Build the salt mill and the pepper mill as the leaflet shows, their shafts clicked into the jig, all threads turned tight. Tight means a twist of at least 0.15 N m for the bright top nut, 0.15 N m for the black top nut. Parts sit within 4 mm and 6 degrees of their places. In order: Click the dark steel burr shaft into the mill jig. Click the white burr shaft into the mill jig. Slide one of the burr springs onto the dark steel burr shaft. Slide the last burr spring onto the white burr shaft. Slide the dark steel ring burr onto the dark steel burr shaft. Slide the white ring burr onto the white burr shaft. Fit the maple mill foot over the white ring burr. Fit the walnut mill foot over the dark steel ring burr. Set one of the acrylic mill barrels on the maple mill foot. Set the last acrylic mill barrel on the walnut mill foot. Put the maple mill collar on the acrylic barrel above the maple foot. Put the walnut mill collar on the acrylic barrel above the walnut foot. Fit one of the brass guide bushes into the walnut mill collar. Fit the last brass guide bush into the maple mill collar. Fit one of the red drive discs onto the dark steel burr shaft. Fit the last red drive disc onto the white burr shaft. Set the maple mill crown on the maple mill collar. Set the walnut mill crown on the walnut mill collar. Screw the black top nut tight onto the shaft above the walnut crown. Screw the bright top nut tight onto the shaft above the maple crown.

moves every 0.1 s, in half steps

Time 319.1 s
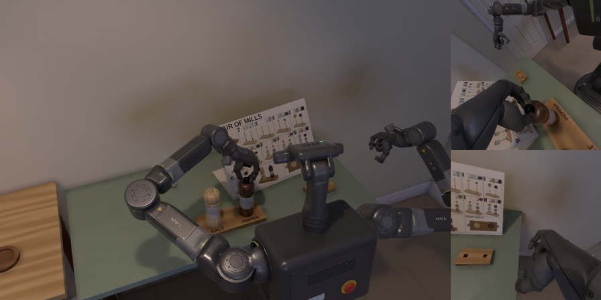C539 R636748542461592497493500600029t516517607i516577607m506543574r490540566l479540559e687747460 L516744507500600500402500482015t517469624i525439625m506439625r490457556l478458551e440712451

L498498498500568500500t499470487i496514494m499516492
L498498498500568500500t499469486i496515494
L498498498500568500500m499517492
L498498498500558500500t499470487i498516494e539504542
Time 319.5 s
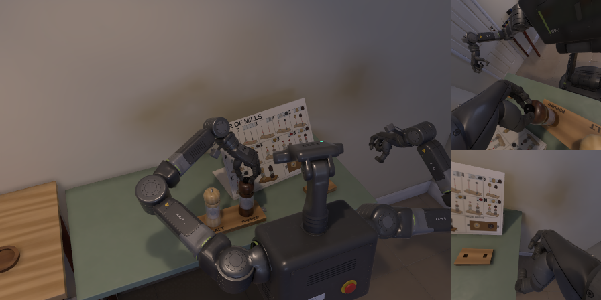C539 R636748542461592497493500600029t516517607i516577607m506543574r490540566l479540559e687746460 L516744507501600500403501526014t517468624i523438625m505439625r490457556l478458551e447715459

L498498498500534502500
L498498498500514502500
hold
Lt497471487m502516491
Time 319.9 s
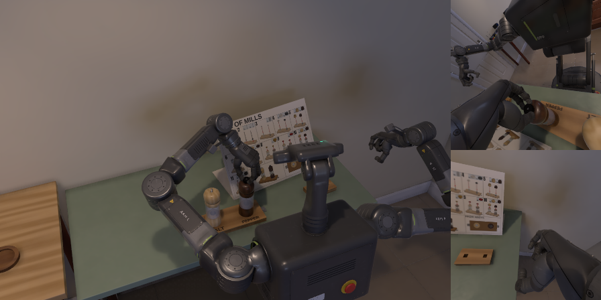C539 R636748542461592497493500600029t516517607i516577607m506543574r490540566l479540559e687747460 L516744507500600500409500540013t518468624i525439625m504440625r490457556l478458551e450715462

Lt497475490i497513495m502514493
L498498498500498500500t498489496i498506498m501506497
L499498496500494500500t501500500i499500500m498501500
Lt500501500i500499500m498500500
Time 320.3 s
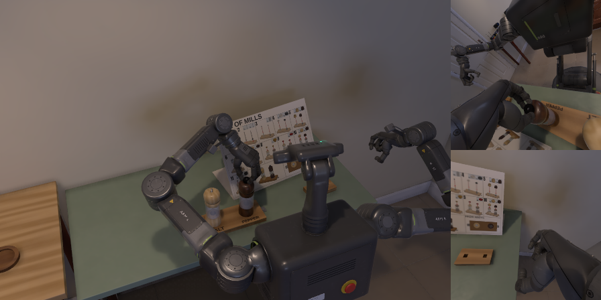C539 R636748542461592497493500600029t516517607i516577607m506543574r490540566l479540559e687747460 L517744507500600500408500539015t517469624i525439625m505439625r490457556l478458551e449715462

Lt500501500i500498500m499499500
Lt500501500i500498500m499498500
L498498498500498502500t500504500i500495500m500495500
L498498498500478500500t499505500i499494500m501492500r500500503l500500503
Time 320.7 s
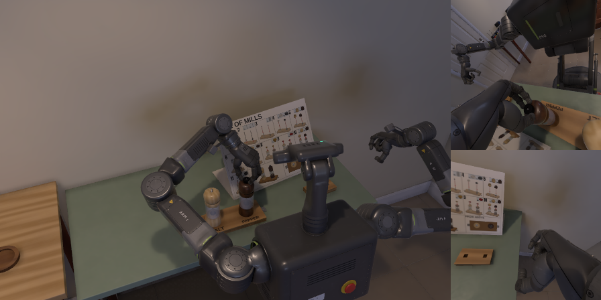C539 R636748542461592497493500600029t516517607i516577607m506543574r490540566l479540559e687747460 L517744507500600500407500538020t518472624i525436625m503437626r490457556l478458551e449715462

L498498498500450500500t498504500i499496500m502494499r500502506l501502505
L498498498500420500500r500504505l501503505e453484445
L498498498500402500500m502500500r500502505l501502504
L498498498502390500500r500499503l500500503e454458427
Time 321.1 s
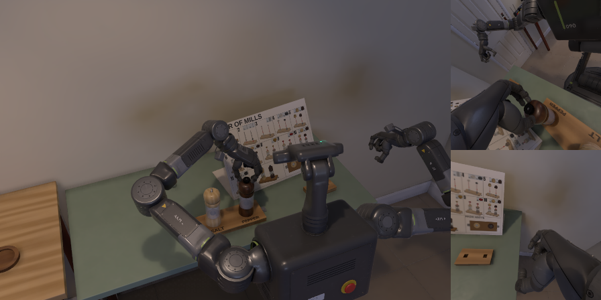C539 R636748542461592497493500600029t516517607i516577607m506543574r490540566l479540559e687747460 L516744507499600499400499494029t516475624i524431625m505431625r490460562l479461556e442712453

L499498496502390500500r500499503l500500503
L501496496502392498500r500500502e483436440
L501496496500396498500t499500500
L500498498500398498500r500501501
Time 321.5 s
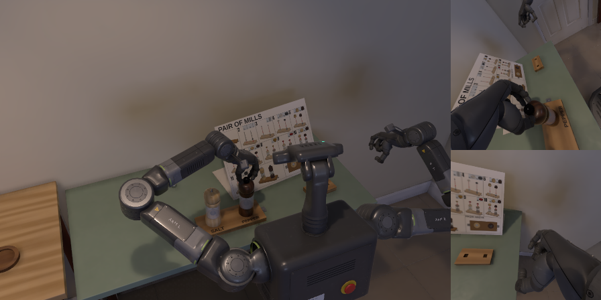C539 R636748542461592497493500600029t516517607i516577607m506543574r490540566l479540559e687747460 L516744507499600500428499431029t516476624i524431625m506431625r490459565l478461559e438702442

L498498498500400498500r500501501
L500498498500398500500e542422502
L498498500500394500500
L500496500500396500500e574422528
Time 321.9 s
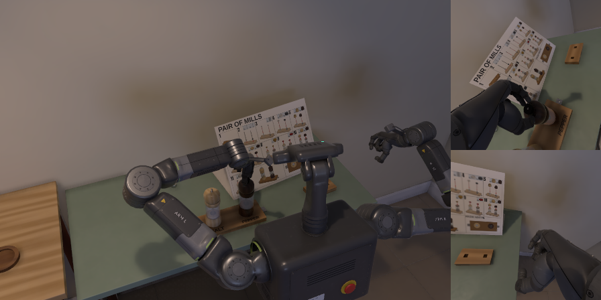C539 R636748542461592497493500600029t516517607i516577607m506543574r490540566l479540559e687747460 L517744507500600500486500401029t515476624i524431625m506431625r490460566l478461559e445688441

L498498500500406500500
L498498500500428500500
L498498500500460500500
hold
